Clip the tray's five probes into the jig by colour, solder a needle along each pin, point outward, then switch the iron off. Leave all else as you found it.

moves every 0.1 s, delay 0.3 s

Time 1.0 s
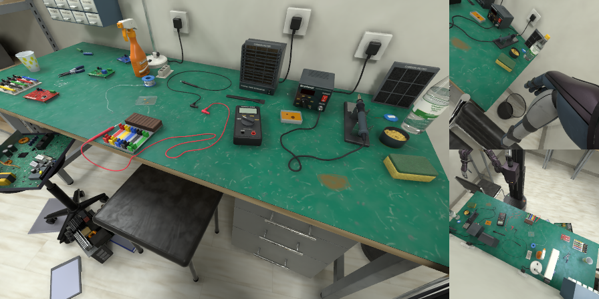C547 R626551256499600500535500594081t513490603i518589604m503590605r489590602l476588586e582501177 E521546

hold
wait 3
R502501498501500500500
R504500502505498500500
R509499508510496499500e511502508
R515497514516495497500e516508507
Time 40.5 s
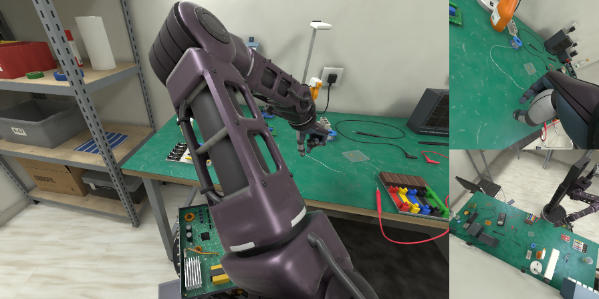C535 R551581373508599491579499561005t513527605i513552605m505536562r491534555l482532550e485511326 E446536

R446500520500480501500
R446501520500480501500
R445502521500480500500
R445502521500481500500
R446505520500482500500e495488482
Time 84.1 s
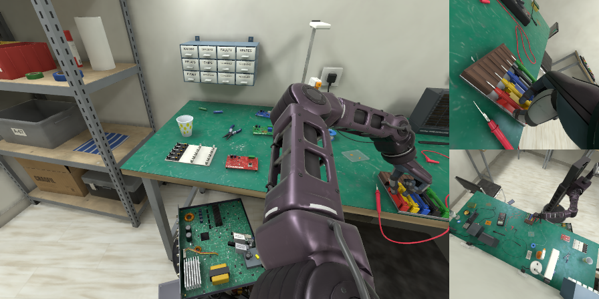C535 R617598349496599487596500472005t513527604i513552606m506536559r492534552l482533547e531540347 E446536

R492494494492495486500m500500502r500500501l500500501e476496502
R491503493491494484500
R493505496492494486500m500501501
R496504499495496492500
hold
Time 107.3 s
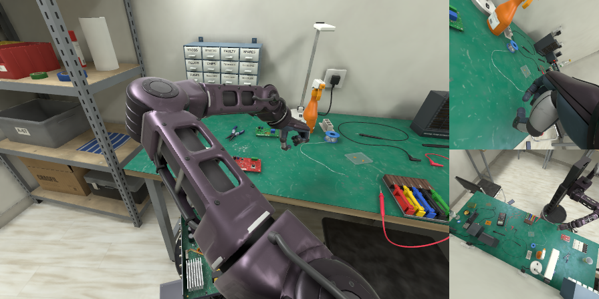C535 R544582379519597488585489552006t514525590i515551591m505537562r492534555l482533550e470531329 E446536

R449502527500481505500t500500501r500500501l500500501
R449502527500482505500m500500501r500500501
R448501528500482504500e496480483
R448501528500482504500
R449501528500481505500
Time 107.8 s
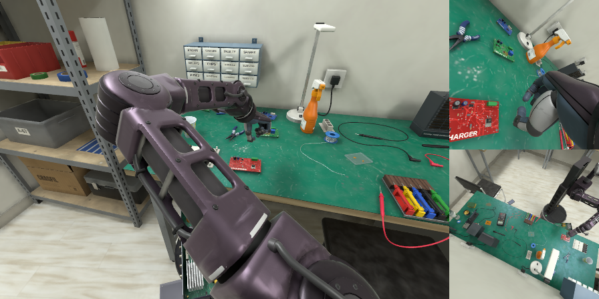C535 R521582390516599493567494574005t514527590i515552591m505537562r491534556l482533550e466529324 E446536

R449502527500482505500
R449504528500483504500e500488493
R450508528500485504500
R453514527500487504500
R454520526501490503500
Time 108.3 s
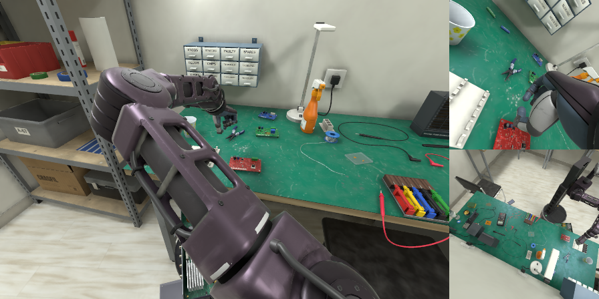C535 R495582402511599497540498591005t514527591i515552591m505537562r491534556l482533550e466528323 E446536

R456526526501493502500
R458531525500496502500
R461536525500498502500
R467534523
R475527519501500501500
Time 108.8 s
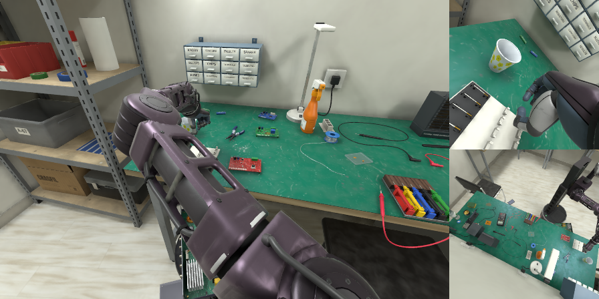C535 R470592415507600499522499597005t514527591i515552591m505537562r491534556l482533550e468543330 E446536

R483517515501500501500
R490508512
hold
hold
hold
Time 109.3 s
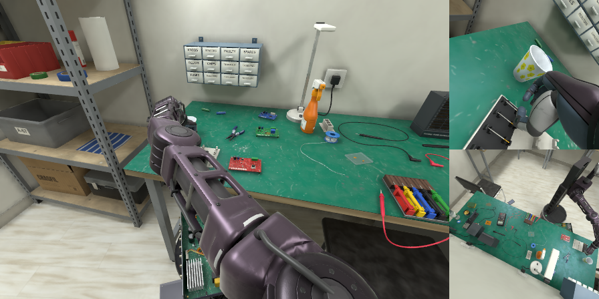C535 R460603419506600500521499598005t514527591i515552591m505537562r491534556l482533550e474556336 E446536

R495509509
R495516509499500501500
R496517509
R496515510499500500500
hold
R495505510
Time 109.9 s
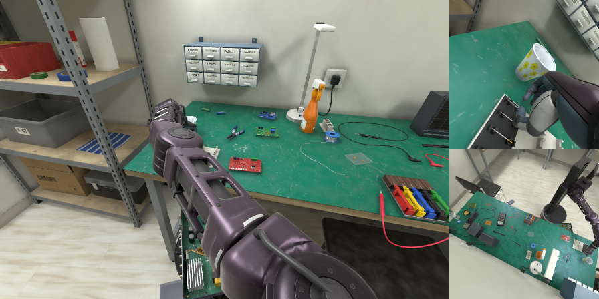C535 R460605419505600500521499598005t514527591i515552591m505537562r491534556l482533550e475558337 E446536

hold
hold
hold
hold
Rt500505500i500495500
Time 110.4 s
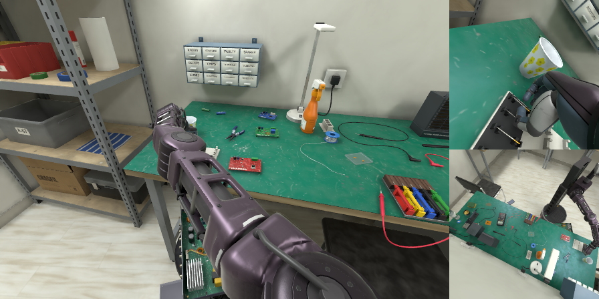C535 R460608419506600499521500598005t514527590i515552591m505537562r491534556l482533550e476560338 E446536

hold
hold
Rt500503500i500495500
Rt500502500
Rt500503500i501495500
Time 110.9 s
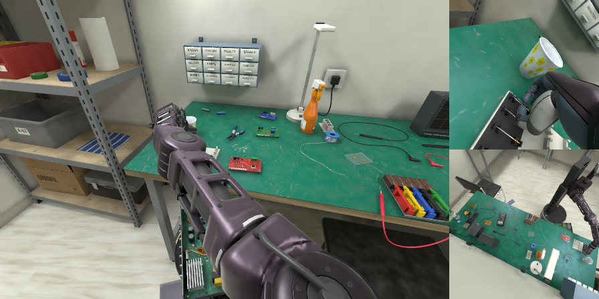C535 R460608419506600499521500598000t514530590i515549592m505537562r491534556l482533550e476560338 E446536

Rt500504500
Rt500499500i500499500
R495502510t500502498i500497498r500500499l500500499
R495499510t501503497i501496497m500500497r500500497l501500498
R495494510499500500500
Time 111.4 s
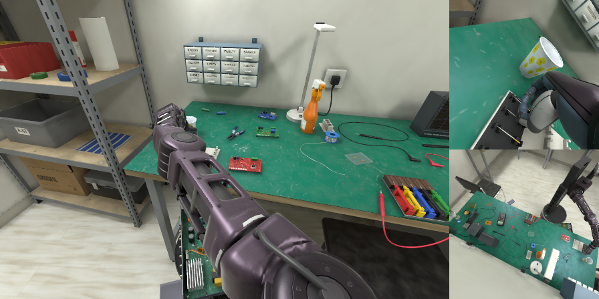C535 R460608419506600499521500598000t514534591i516544592m505537562r491534556l482533550e476560338 E446536

R494490510l501500498
R496486509m500500497r500500498l500500498e483471489
R500479508499501500500t500503499r500500498e480466485
R507475504m500500497r500500498l500500498e475460480
R521470499e471447473
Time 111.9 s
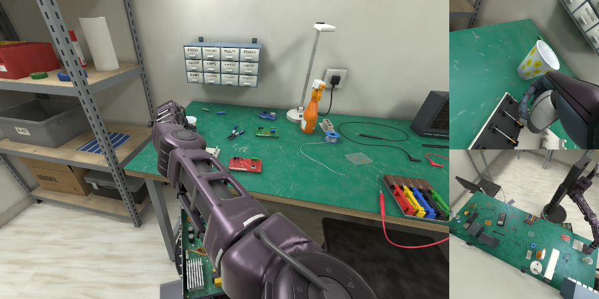C535 R460604419506600499521500598000t515534590i517543591m505537559r491534553l482533548e476557338 E446536

R535471493499501500500m500500498r500500498l501501498e474441469
R543473489499502499500e482440470
R548476487500504499500e490444473
R550483487500508500500e496450476
R552488486500511500500m500501499r500501499l500501499
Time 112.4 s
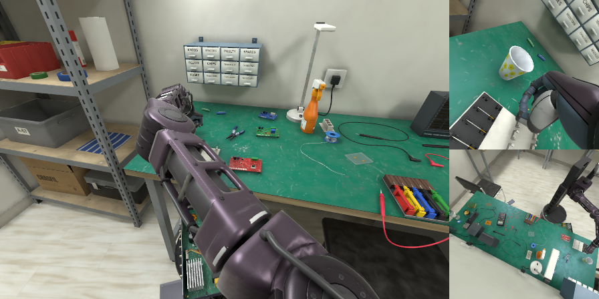C535 R471590416505600498523501597000t515534590i517543591m506537555r492534550l482533545e470539332 E446536

R554495485501515501500
R555499485502518501500
R555501485502519501500e504474487
R555502485501519501500r500501499e507476490
R555502485501520501500e509478493
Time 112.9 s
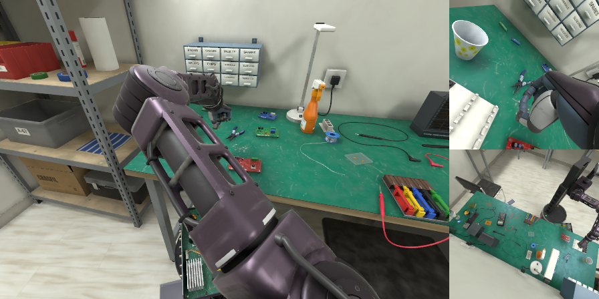C535 R498583407504600499539500592000t515534590i517543591m505538554r492534549l482535544e471526327 E446536

R554502485502520501500
R554502485502519501500
R555502485502519501500
R556501485502519501500e518483502
R555502485502519501500e521483503
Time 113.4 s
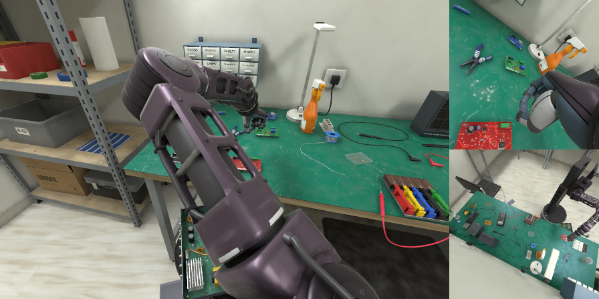C535 R523582399501600501565498576000t515534590i517543591m505538554r492535548l482535544e476523329 E446536

R555502485501519501500e523485504
R555502485501519501500e525488505
R555501485502519501500e527489506
R555501485502519500500e529491507
R554501485502519500500e531493507
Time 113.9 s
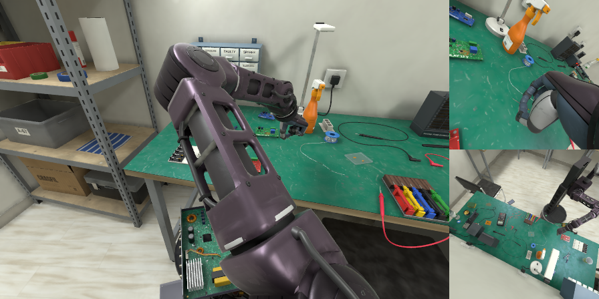C535 R552583390499600504587498550000t515534590i517543591m505538554r492535548l482535544e485523335 E446536

R554501485502519501500e534495507
R555501485502519501500t501503498e538497507
R555501485502519501500e541499506
R555502485502519501500e543501505
R555502485502519501500e545503503
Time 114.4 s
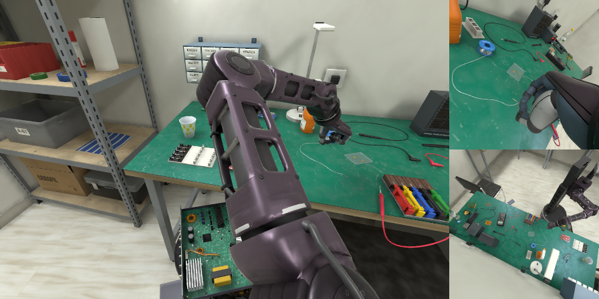C535 R580582380499600508598499518000t515534590i517543591m505538554r492535548l482535544e500526342 E446536

R554503486502518500500e548504501
R553505486502517500500
R552510486502514501500
R551516486502511501500
R548522487501508500500
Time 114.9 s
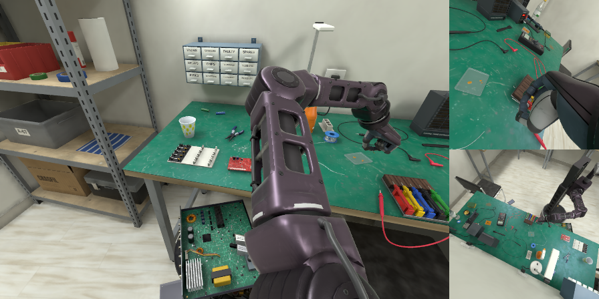C535 R610583370501599512598501481000t515534590i517543591m505538554r492535548l482535544e526535347 E446536

R546528488501506500500
R542532490
R537534491
R528528494
R519520496
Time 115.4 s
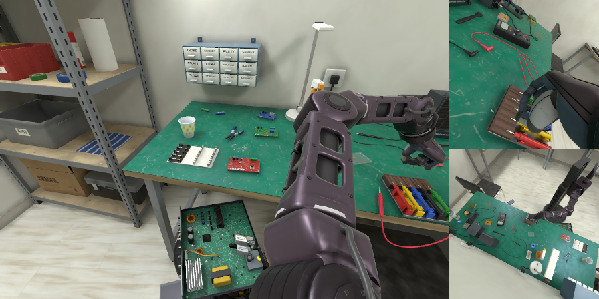C535 R635592362501599514594504465000t515534590i517543591m505538554r492535548l482535544e549546342 E446536

R509511499
R502506501
hold
hold
R499504502499500500500
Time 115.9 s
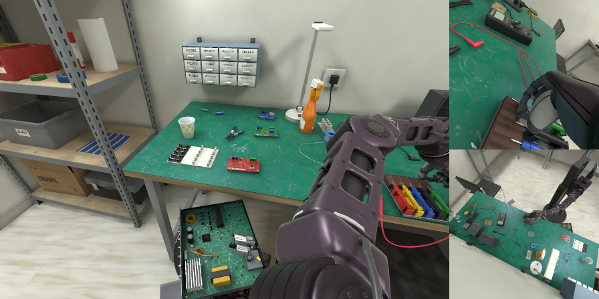C535 R646602359502599515594504466000t515534590i517543591m505538554r492535548l482535544e559552337 E446536

R500507502498500500500
R500509502496501499500
R499510501496501499500
R498510502497500500500
R499509502
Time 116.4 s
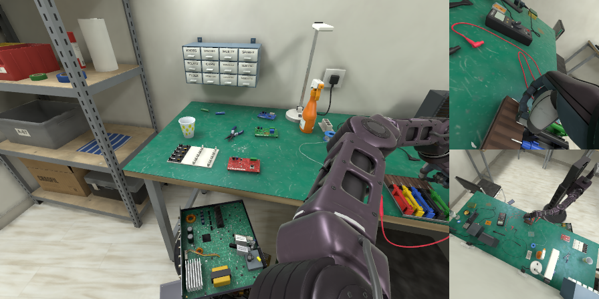C535 R646602359502599513594503466000t515534590i517543591m505538554r492535548l482535544e559553336 E446536

R499509502
R499508502
hold
hold
Rt501503499i500498499
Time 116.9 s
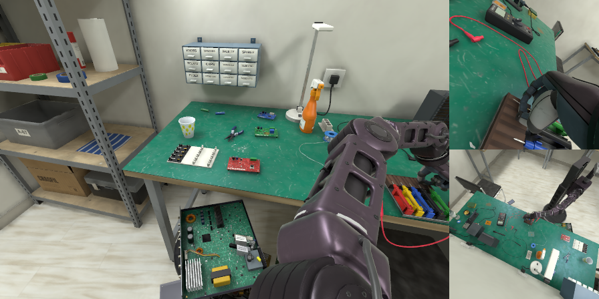C535 R646605359503599510594501465000t515534590i517543591m505538554r492535548l482535544e560553336 E446536

Rt501501500i500499500
Rt500499500i500501500
Rt500496500i500503500
Rt500494500i500506500
Rt500493500i499510500m500499504r500499503l500500502
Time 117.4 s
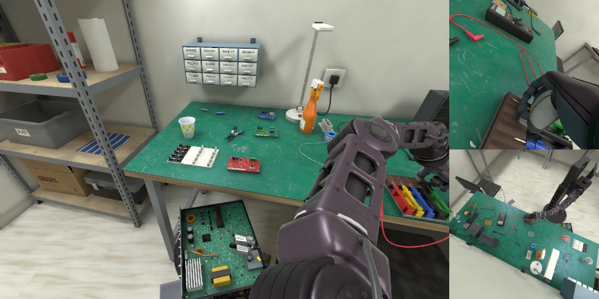C535 R646605359503599510594501465000t515534590i517543591m505538554r492535548l482535544e560553336 E446536

Rt500493501i499510501m500499506l500499503
Ri498508501m500499506
Ri499503501m500500504r500500502l501498503
Ri499499500m500500503
Ri500497500r500500502l500499502
